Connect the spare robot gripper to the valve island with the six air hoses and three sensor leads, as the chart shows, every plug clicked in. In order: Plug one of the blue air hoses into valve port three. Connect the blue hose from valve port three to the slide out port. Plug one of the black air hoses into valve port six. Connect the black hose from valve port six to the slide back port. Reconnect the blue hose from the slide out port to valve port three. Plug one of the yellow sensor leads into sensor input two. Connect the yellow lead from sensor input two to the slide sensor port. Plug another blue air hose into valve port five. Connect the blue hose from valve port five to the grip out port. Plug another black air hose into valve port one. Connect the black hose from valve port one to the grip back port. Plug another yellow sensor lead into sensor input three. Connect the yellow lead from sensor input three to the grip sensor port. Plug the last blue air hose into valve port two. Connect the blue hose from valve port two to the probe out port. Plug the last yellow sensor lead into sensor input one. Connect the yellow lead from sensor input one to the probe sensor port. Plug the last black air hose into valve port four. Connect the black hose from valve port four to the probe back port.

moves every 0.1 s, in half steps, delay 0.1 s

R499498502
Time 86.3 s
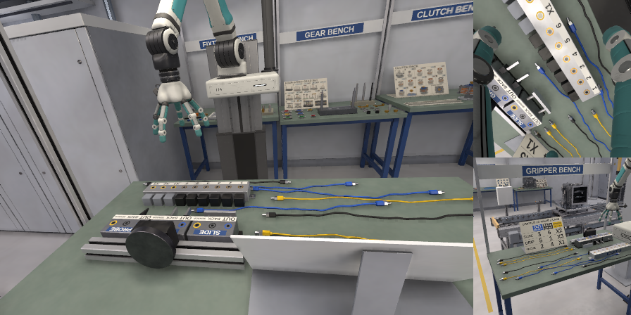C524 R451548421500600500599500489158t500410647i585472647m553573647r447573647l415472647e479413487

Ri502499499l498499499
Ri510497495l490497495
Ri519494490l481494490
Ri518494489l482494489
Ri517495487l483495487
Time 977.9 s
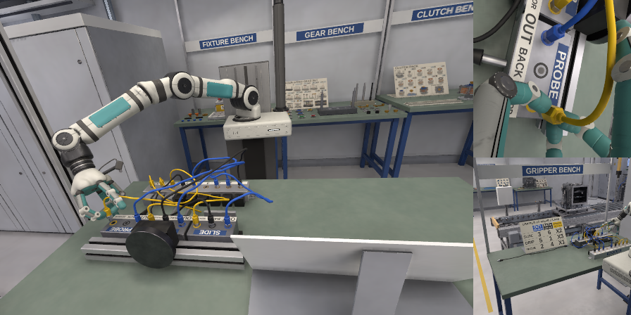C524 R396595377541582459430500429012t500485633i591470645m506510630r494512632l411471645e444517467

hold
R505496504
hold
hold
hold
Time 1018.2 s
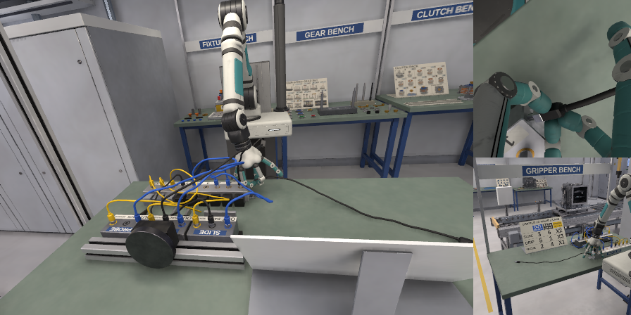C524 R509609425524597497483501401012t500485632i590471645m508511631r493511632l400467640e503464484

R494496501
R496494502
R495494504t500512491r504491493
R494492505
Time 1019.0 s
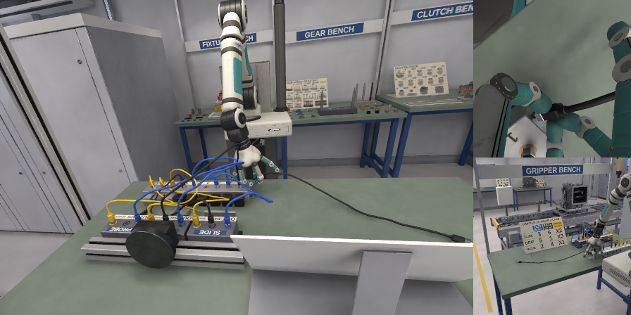C524 R509608425524597497483501401011t500486633i590471645m507511631r494512632l400467640e502463485

hold
hold
hold
hold
R494494505
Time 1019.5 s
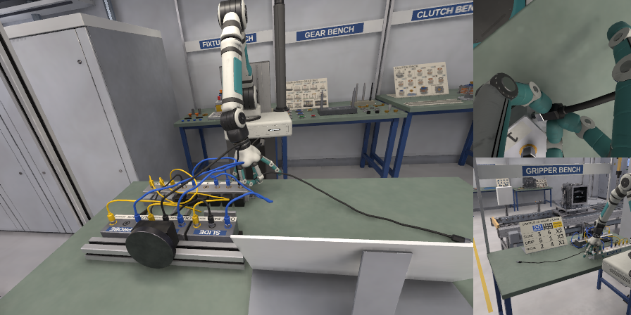C524 R509608425524597497483501401011t500486633i590471645m507511631r494512632l400467640e502463485

R491490508
R488488509
R490490507
R492494504
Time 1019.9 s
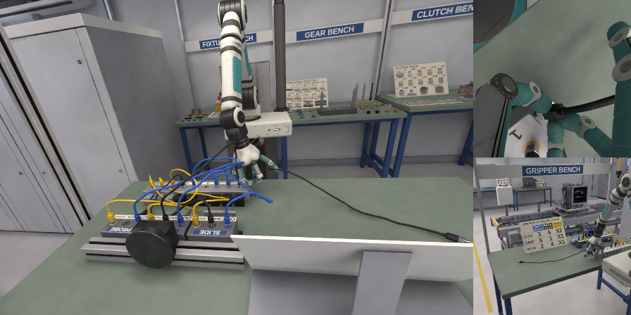C524 R508606426524597496483501401011t500486633i590471645m508511631r496513632l400467640e502463487

hold
hold
hold
hold
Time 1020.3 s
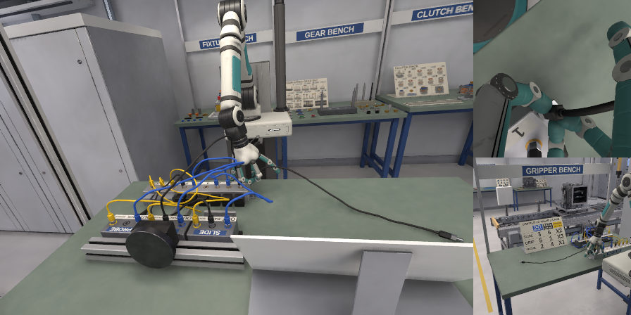C524 R507606426524597497483501401011t500486633i590471645m508511631r496513632l400467640e502463487

hold
hold
hold
hold
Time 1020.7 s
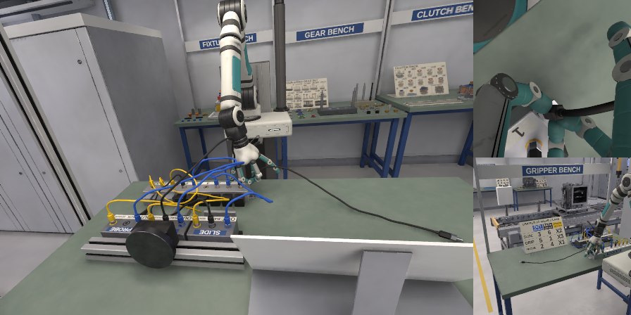C524 R507606426524597497483501401011t500486633i590471645m508511631r496513632l400467640e502463487

R499496504
R502492507
R512486514
R519478524
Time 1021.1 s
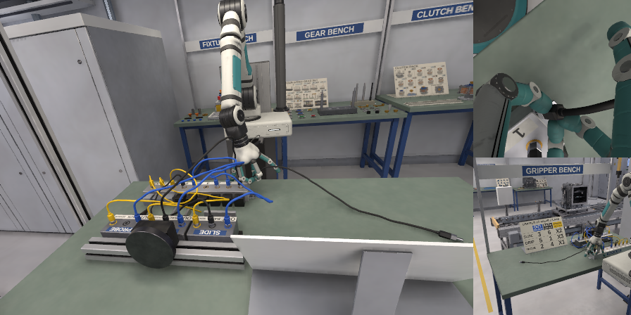C524 R508605428524597497483501401012t500486633i590471645m507511631r495513632l400467640e503462489

R521466536
R513456545
R493452550500504497500
R469454547498510493500
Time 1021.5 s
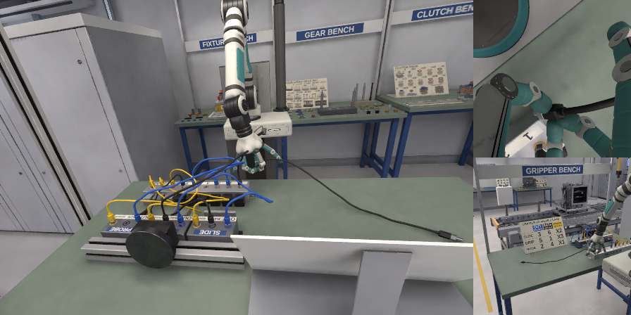C524 R511597436524597496482500402011t500486633i590471645m507511631r495513632l400467640e505457503

R444462541494518488500
R426472535495526484500
R415482526494530481500
R412490516492532477500
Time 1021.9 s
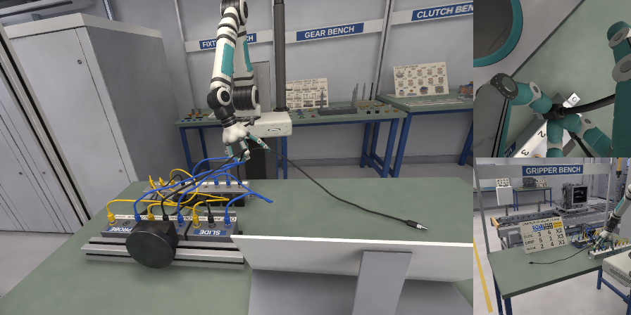C524 R497590443533593486465499406011t500486633i590471645m507511631r495513632l400467640e504455513

R415498503491532476500
R417506490491530478500
R428512476490524483500
R439516464491520486500
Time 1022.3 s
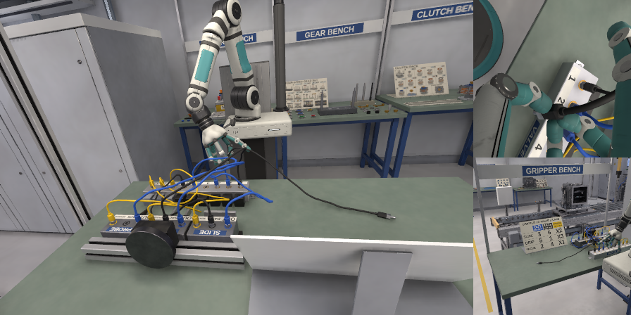C524 R480591441544585471445500416011t500486633i590471645m507511631r495513632l400467640e494458507

R454516458494514491500
R465516453496508495500
R475512453
R481510456
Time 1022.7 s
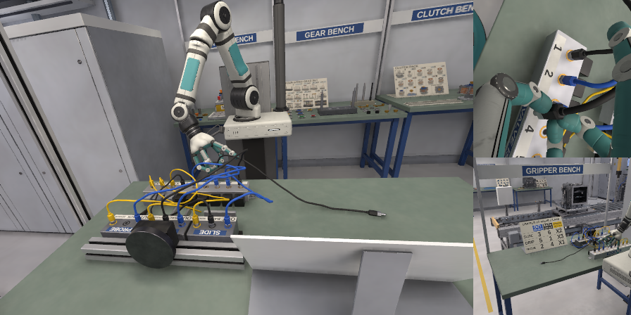C524 R472594431546582466440501420011t500486633i590471645m507511631r495513632l400467640e485462498

R485506461
R487506465
R486504472
R484504481
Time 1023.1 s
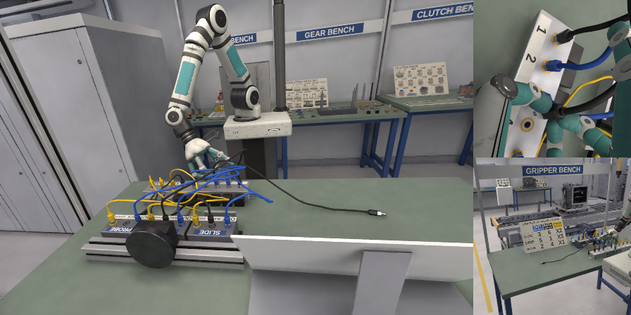C524 R469596424546582466440501420011t500486633i590471645m507511631r494512632l400467640e482465492

R480504490
R478506496
R479510502
R482512507
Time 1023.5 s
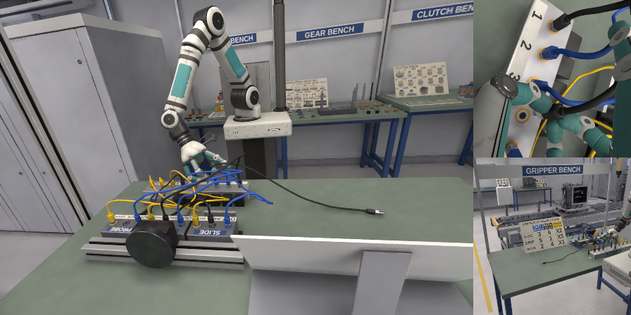C524 R465598422546582465439500420011t500486633i591471644m507511631r495512632l400467640e479466490

R485510506
R492508504
hold
R498502503
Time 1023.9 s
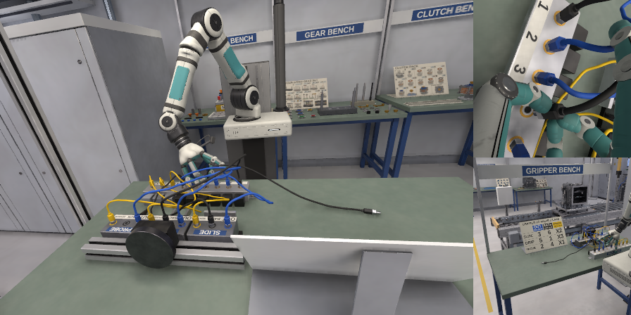C524 R463599423545582465440500420011t500486633i591470644m507511631r495513632l400467640e477467490

hold
hold
hold
hold
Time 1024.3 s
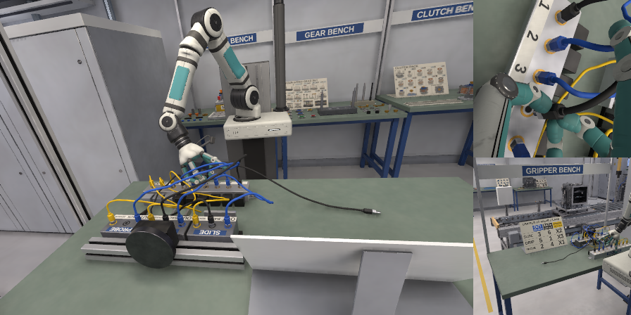C524 R463599423545582466440499420011t500486633i591470644m507511631r495513632l400467640e477467490

R499510504501500496500
R500520507499500494500
R498520506
R499514504
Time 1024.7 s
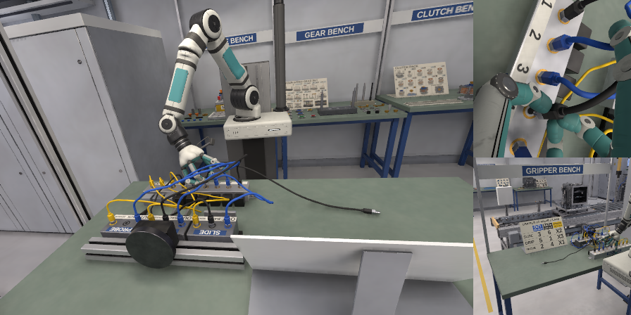C524 R463602423546582465440500420011t500486633i591471644m507511631r495513632l400467640e475469489

R501508506
R500506507499500494500
R497508508
hold
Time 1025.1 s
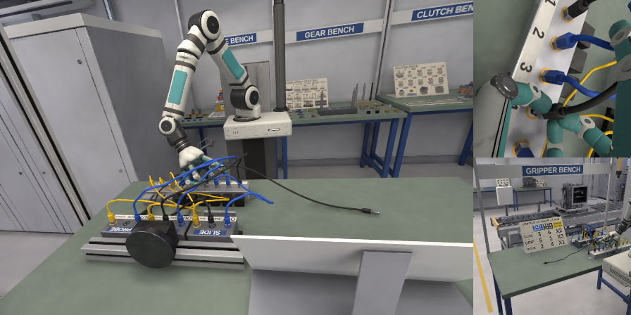C524 R462603424547581465440500420011t500486633i591471644m507511631r495513632l400467640e474469488

R499506504
R499506504
R494506508503502500500
R490506510506502505500
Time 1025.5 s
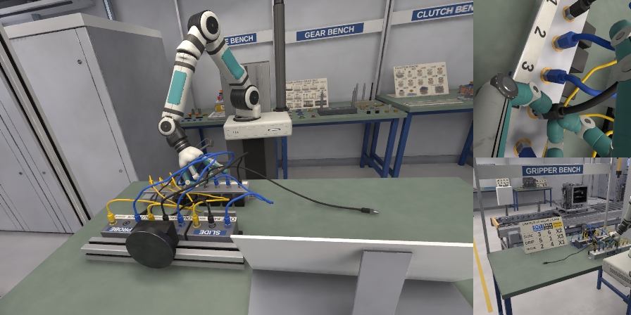C524 R462603424546582465440500420011t500486633i592471644m507511631r495513632l400467640e474469488

R489506512510500510500
R490508510514500515500
R492506507517500518500
R495506504516500519500
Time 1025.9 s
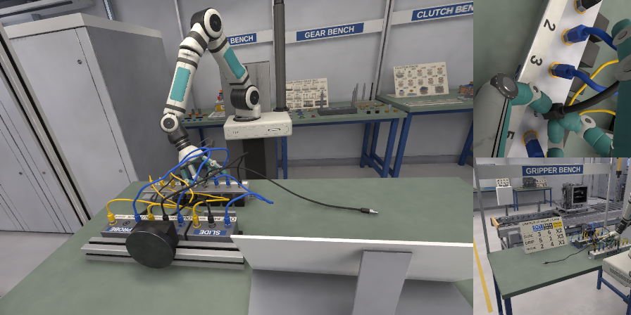C524 R460603426537589473440501420011t500486633i593471643m508510631r496513632l400467640e478467489

R498504503510500513500
R498504503
hold
hold
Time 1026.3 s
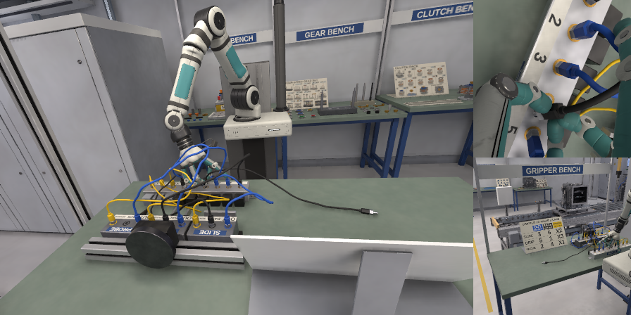C524 R460604426532592477439501420011t500486633i594471643m508511631r495513632l400467640e480466489

hold
hold
hold
hold
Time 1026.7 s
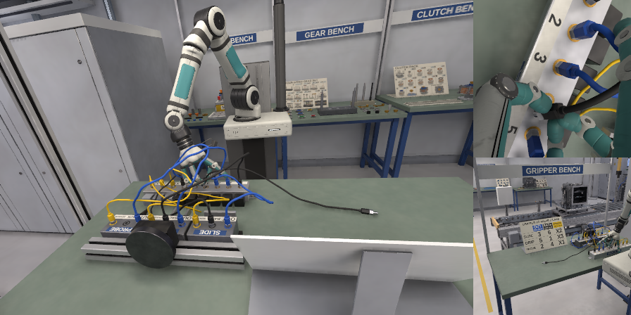C524 R460604426532592477440501420011t500486633i594471643m508511631r495513632l400467640e480466489

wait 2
R498496503
R499490502500500497500
R509490494487500478500
R517494488475500461500
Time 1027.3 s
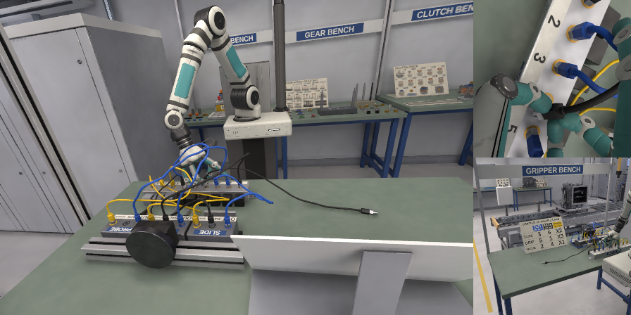C524 R461602426534591476440502420011t500486633i592470644m507511631r495513632l400467640e479467489

R511500488479500469500
R505504496
R503504502
hold
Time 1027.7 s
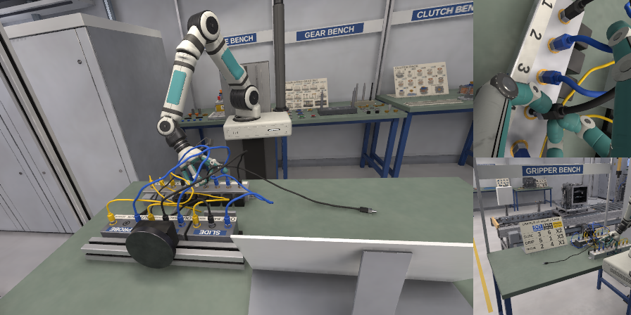C524 R463602423548581466440502420011t500486633i590470645m507511631r495513632l400467640e474469488

hold
hold
hold
R503502502
R505506504
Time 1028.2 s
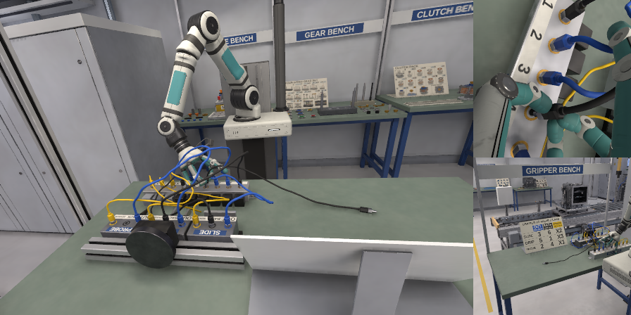C524 R463602423548581466440502420011t500486633i590471645m507511631r495513632l400467640e474469488

R506508505
R504508505
R501508506500502497500
R499508504
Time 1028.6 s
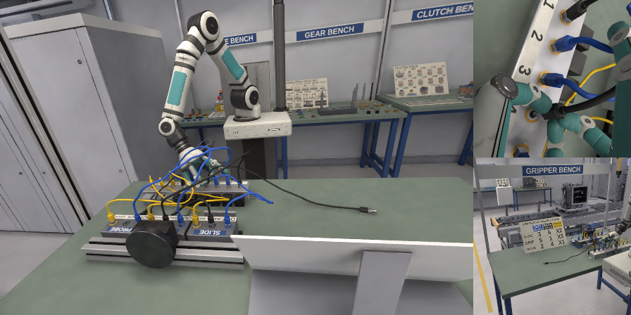C524 R463603424548581466440502420011t500486633i590471645m507511631r495513632l400467640e474470487

R499508504498500496500
R498508506
hold
hold
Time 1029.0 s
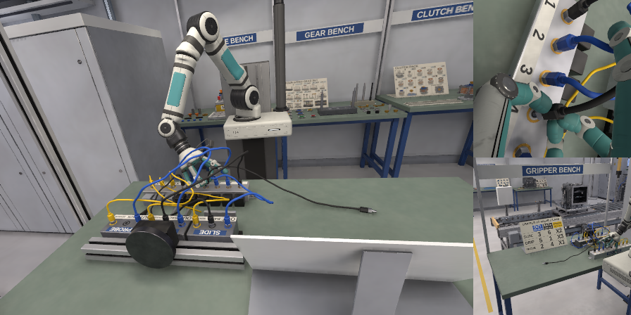C524 R463603424549580465440502420011t500486633i590471645m507511631r495513632l401467640e473470487

hold
R494508508503502500500
R489508512506500505500
R486508512510500513500
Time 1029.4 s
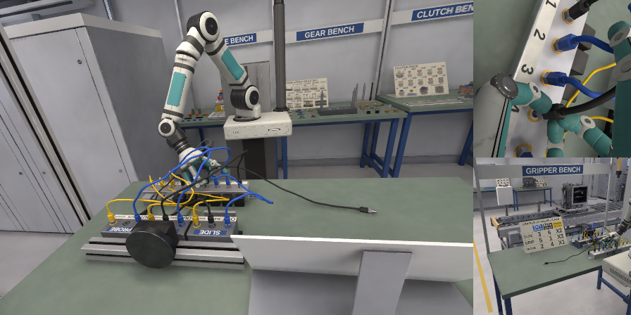C524 R462604425548581466440502420011t500486633i590471645m508510631r496513632l401467640e474470488

R487508510514500518500
R491508508517500520500
R492508507519500522500
R494506505512500514500
